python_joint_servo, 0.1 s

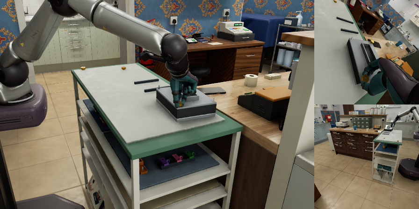R joints 35 47 -4 63 42 72 -98, 594 -263 940, -1 0 -100, 70 72 -1, 15, tips 15 31 123, 24 62 125, 5 62 125, -10 40 63, -21 39 57. Torso joints 609. Base. Camera 236 -1030 1294, 32 86 -40, 94 -34 2
arm.servo_j([0.614, 0.814, -0.069, 1.095, 0.731, 1.249, -1.703])
arm.gripper.move(0.015)
arm.move_thumb(0.015, 0.031, 0.123)
arm.move_index(0.024, 0.062, 0.125)
arm.move_middle(0.005, 0.062, 0.125)
arm.move_ring(-0.010, 0.040, 0.063)
arm.move_little(-0.021, 0.039, 0.057)
torso.move(0.609)
base.move(0.000, 0.000, 0.000)

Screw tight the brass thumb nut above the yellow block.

arm.servo_j([0.517, 0.647, -0.159, 1.389, 0.828, 0.834, -1.366])
arm.gripper.move(0.000)
arm.move_thumb(0.019, 0.063, 0.110)
arm.move_index(0.021, 0.045, 0.118)
arm.move_middle(0.005, 0.044, 0.116)
arm.move_ring(-0.010, 0.040, 0.061)
arm.move_little(-0.020, 0.039, 0.055)
